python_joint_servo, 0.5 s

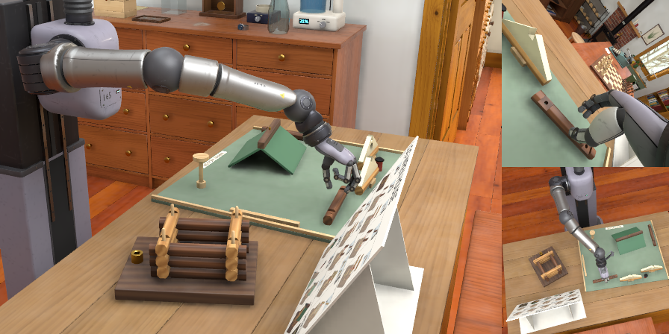R joints 98 1 52 47 -86 -42 51, 684 25 65, -1 0 -100, 100 5 -1, 28, tips 13 19 104, 20 59 106, 5 59 105, -9 34 55. Torso joints 731. Base. Camera 975 -1259 643, -34 86 -38, 93 37 2
arm.servo_j([1.718, 0.016, 0.909, 0.815, -1.498, -0.739, 0.893])
arm.gripper.move(0.028)
arm.move_thumb(0.013, 0.019, 0.104)
arm.move_index(0.020, 0.059, 0.106)
arm.move_middle(0.005, 0.059, 0.105)
arm.move_ring(-0.009, 0.034, 0.055)
torso.move(0.731)
base.move(0.000, 0.000, 0.000)

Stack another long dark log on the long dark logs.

arm.servo_j([1.721, 0.021, 0.907, 0.824, -1.500, -0.737, 0.898])
arm.move_thumb(0.012, 0.020, 0.104)
